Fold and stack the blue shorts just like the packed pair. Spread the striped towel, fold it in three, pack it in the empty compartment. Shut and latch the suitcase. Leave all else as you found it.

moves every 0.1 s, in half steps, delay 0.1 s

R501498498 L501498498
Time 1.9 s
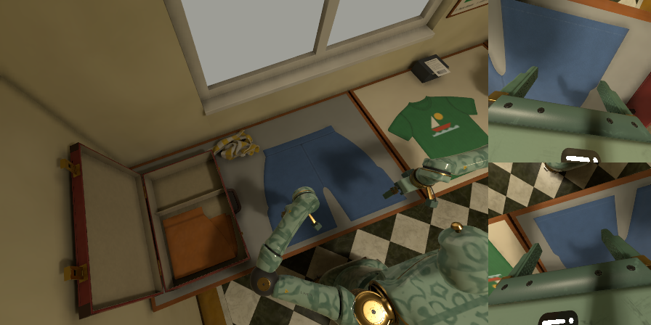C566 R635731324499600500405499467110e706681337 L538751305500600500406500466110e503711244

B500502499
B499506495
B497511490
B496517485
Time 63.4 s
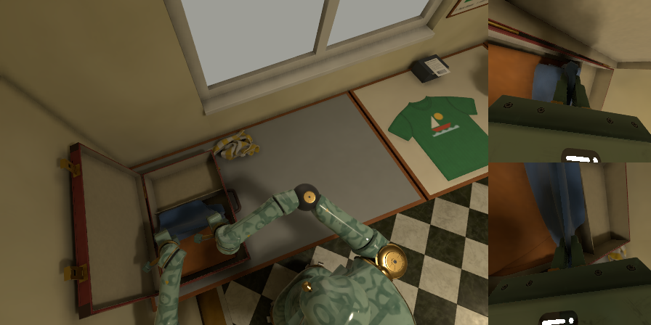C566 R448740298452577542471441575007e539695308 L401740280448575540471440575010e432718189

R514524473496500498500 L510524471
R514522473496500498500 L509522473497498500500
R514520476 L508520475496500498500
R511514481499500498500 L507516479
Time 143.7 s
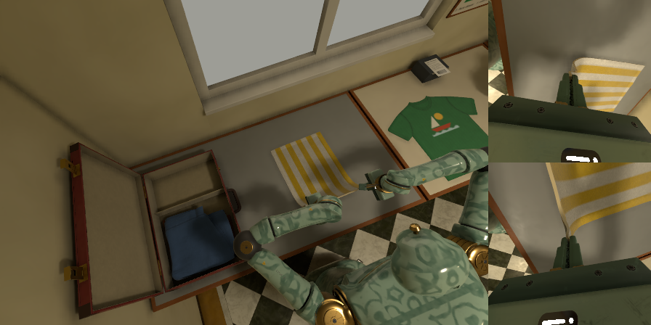C566 R612749334491597522465476590002e686686336 L551749310492597522464476590003e490701270

R519556452483500494500 L521556450483500494500
R518556453485500494500 L519556452483500494500
R518556453485500494500 L518556453483500494500
R517552457485500494500 L516552459487500495500
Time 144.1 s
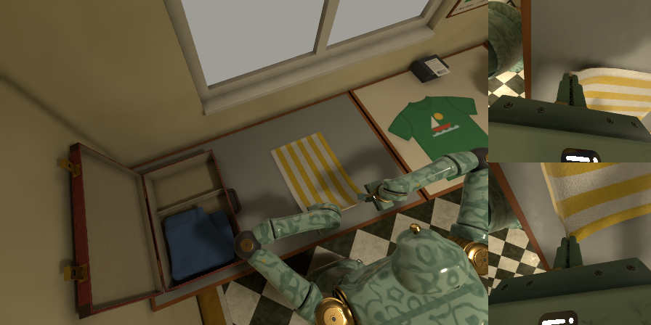C566 R616761323496599510464489593002e685693339 L555761299496599510463489592003e489708271

R514546463487500495500 L514548463487500495500
R512536470491500496500 L512538470491500495500e499538497
R509526478494500498500 L508526479493500495500e499532497
R504512489496500499500e497502501 L504512489
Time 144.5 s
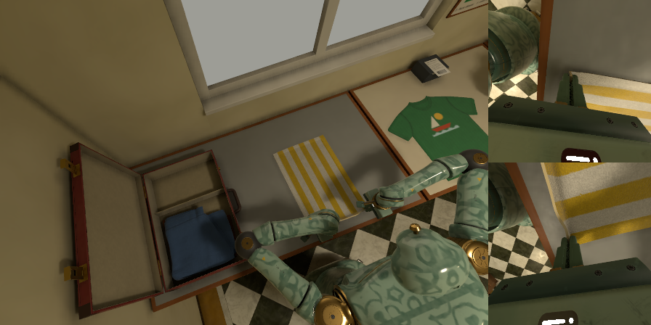C566 R619771316500600501464499593002e684700340 L558771292500600501463499593003e489716271

R501502496
hold
hold
L500500500
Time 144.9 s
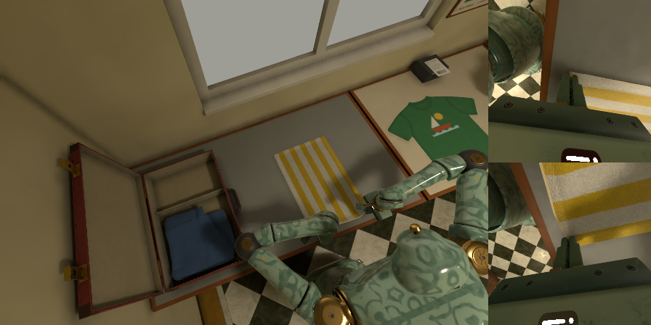C566 R619773314500600500464500593002e684701340 L559773290501600500463500593003e489718270

hold
hold
R500500500500500500540 L501498498500500500540
R500500500500500500540 L501498498500500500540
R501500498500500500540 L500500500500500500540
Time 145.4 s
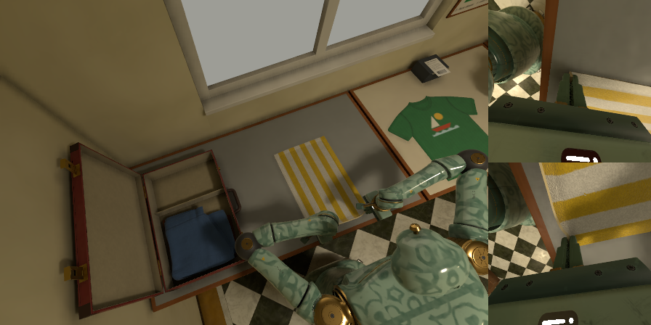C566 R619773314500600500464500593008e684701340 L559773290501600500463500593005e489718271

R501500498500500500518 L500500500500500500521
hold
hold
hold
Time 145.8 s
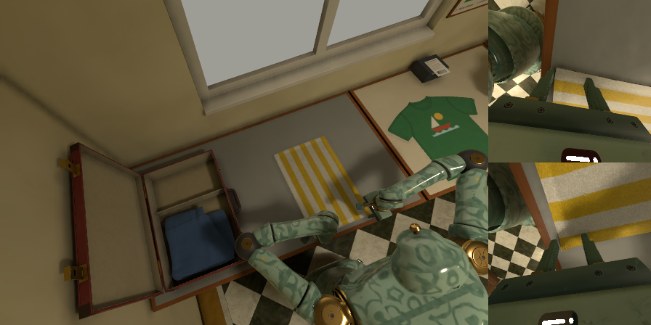C566 R619773314500600500464500593042e684701341 L559773291501600500463500593056e489718270

hold
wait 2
R501496498 L501498498
R501496496 L501496496
R501492496 L501492496
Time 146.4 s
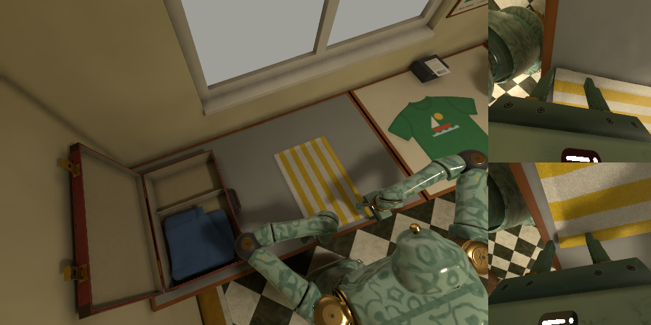C566 R619773314500600500464500593056e684701341 L559773290501600500463500593056e489718270

R501486498 L501486496
R501476498 L501476496
R501468496 L501468496
R502472494 L501472496
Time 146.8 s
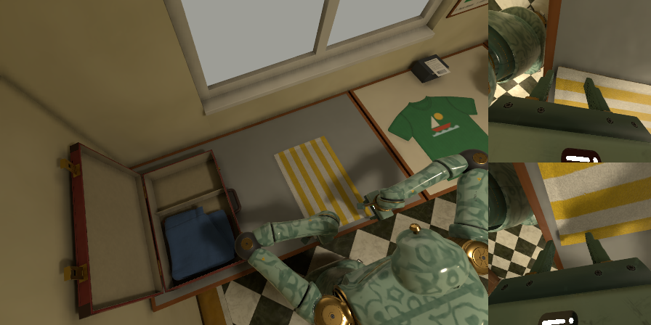C566 R620770314500600500464500593056e684699340 L559770290501600500463500593056e489715271

R501486496 L501484498
hold
hold
hold
